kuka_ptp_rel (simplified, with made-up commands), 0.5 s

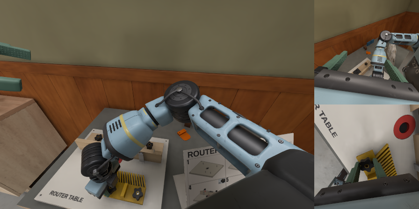R joints 104 -4 -117 93 -87 62 47, 347 78 57, 1 1 -100, 75 -66 0, 37. L joints 85 44 -26 112 -71 78 -17, 402 141 525, 24 -88 -40, -96 -17 -21, 110. Torso joints 510. Base. Camera 106 -29 593, 77 -28 -57, -34 -94 0

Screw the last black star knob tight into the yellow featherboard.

R: PTP_REL {A1 1.30, A2 -0.62, A3 -1.32, A4 -0.03, A5 1.56, A6 -1.62, A7 63.79}
R: GRIP(32.6)
L: PTP_REL {A1 0.08, A2 0.00, A3 0.03, A4 -0.01, A5 0.02, A6 0.03, A7 0.02}
